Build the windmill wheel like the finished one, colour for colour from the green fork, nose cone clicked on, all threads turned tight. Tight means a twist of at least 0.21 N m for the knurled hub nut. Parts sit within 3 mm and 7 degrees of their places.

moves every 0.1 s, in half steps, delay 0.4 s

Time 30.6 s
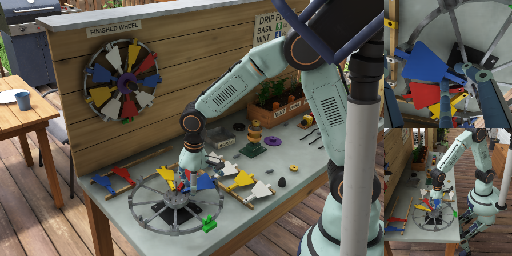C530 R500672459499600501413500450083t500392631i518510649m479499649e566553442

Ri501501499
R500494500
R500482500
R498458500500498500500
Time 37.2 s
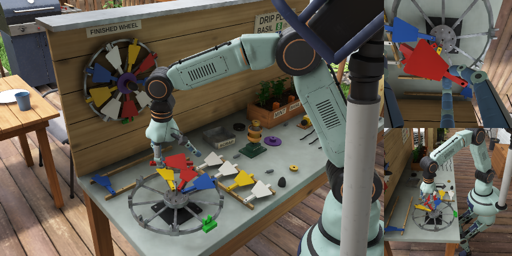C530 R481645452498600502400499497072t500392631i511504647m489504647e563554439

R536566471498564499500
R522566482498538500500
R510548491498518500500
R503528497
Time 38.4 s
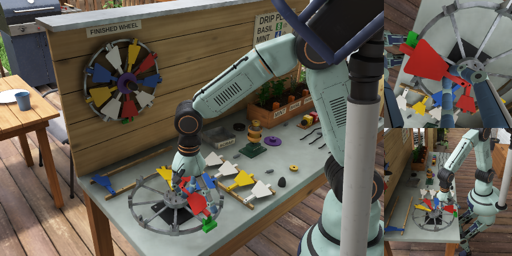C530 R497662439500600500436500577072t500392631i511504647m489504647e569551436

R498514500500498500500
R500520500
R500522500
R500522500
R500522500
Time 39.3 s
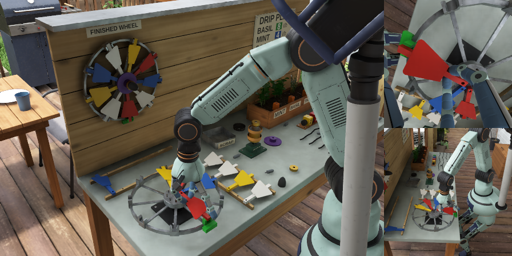C530 R496669439500600501435499576072t500392631i511504647m489504647e565553436

hold
hold
Ri507504500m492504500
Ri512507500m488507500
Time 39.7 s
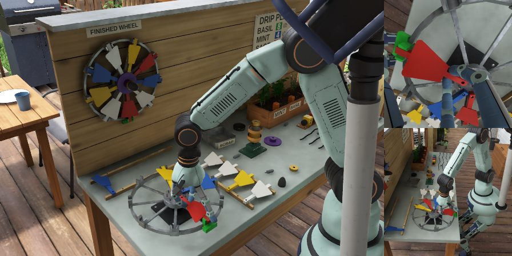C530 R496671439500600501435499576072t500392631i511504647m489504647e564553437

Ri511506498m489506498
Ri508505500m492505500
Ri500501501m500501501
Ri497500501m503500501
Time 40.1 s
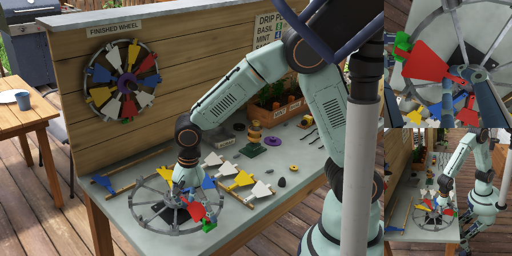C530 R496672439500600501435499576075t500392631i513506646m486505647e564554437

Rm504499500
hold
hold
R500490500m501500500
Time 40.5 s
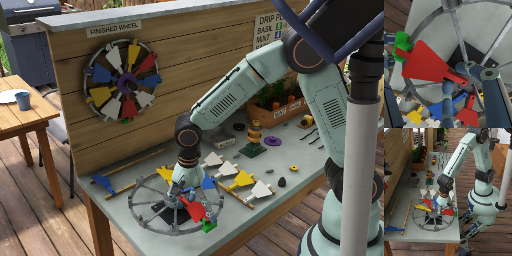C530 R496672439500600501435499576088t500392631i521511647m478511647e564553437

R500478502
R503460505500496500500
R508448515500488498500
R520456540500466498500
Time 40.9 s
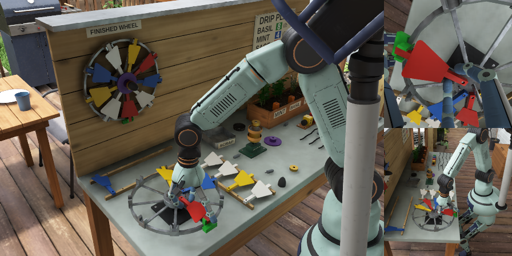C530 R496671439500600501435499576084t500392631i519511646m481510647e564553437

R536476569500442500500
R551490597500420500500
R560498611500406498500
R565502620500398498500
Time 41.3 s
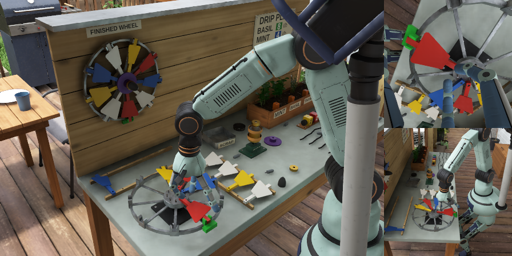C530 R499661443500600500426500567084t500392631i519511646m482510647e570550437

R565508622500398500500
R564526618502400500500
R557544607502408500500
R543560584502430500500
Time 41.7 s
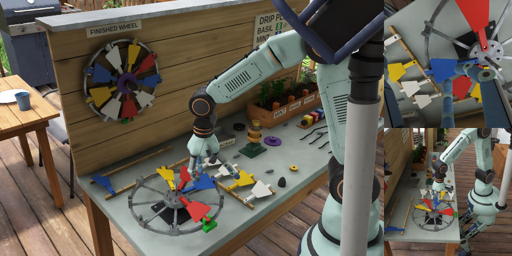C530 R511660466500600499400500506084t500392631i519511646m482510647e578548440

R528566557502454500500
R515552527502476500500
R506530507502492500500
hold
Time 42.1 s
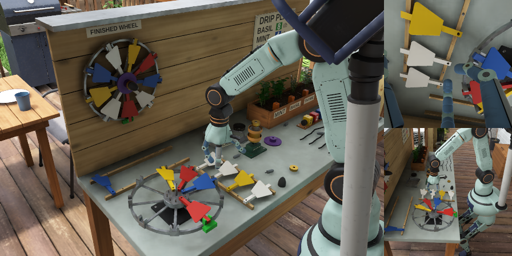C530 R524670490499600499419499441084t500392631i519511646m482510647e576551448

R500504500
hold
hold
R500502500
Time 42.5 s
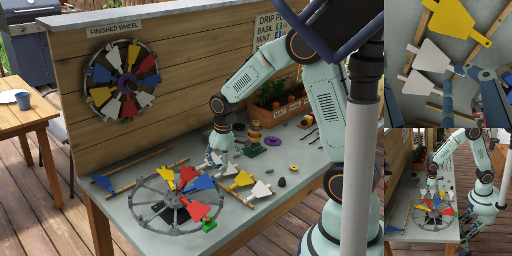C530 R525676492500600500424499435084t500392631i519511646m482510647e572553451

R500504500
R500514500
R500522498
R498524500
R500522500
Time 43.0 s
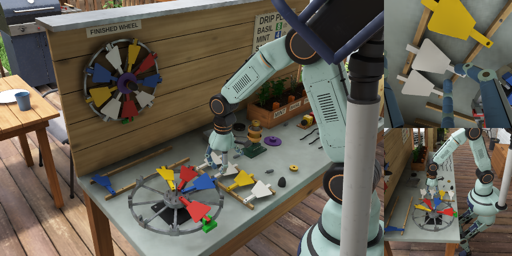C530 R525677493500600500424500435084t500392631i519511646m482510647e572553452

R500516500
R500508500
R500504500
hold
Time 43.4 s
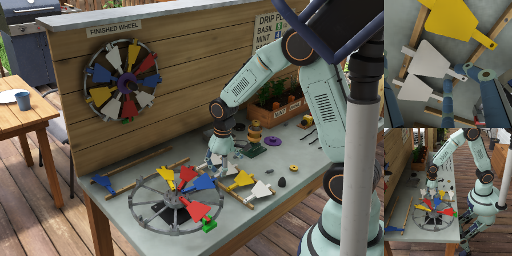C530 R525681493500600500424500435084t500392631i519511646m482510647e569555454

hold
hold
Ri490494500m510495500
hold
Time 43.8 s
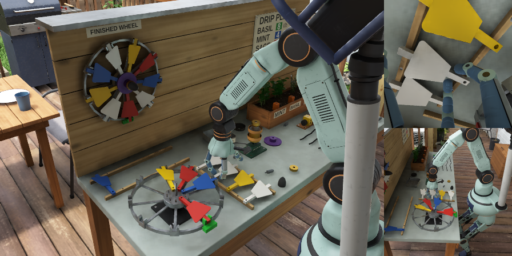C530 R525683492500600500424500435084t500392631i519511646m482510647e569555454

hold
Ri494497500m506497499
Ri491497498m509496497
R500500500i488497496m512496495
Ri485497494m515496493
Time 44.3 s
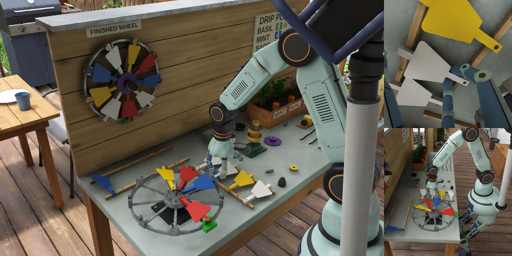C530 R525683492500600500424500436075t500392631i513506647m488507648e569555454

Ri483498492m517497491
Ri482499490m519498489
Ri481501490m520500489
hold
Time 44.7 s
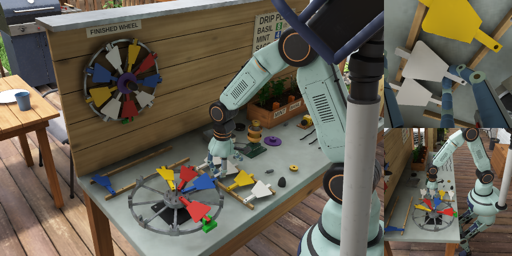C530 R525683492500600500424500436072t500392631i511504648m488504648e569555454

hold
R500494500
R500486500
R500464500
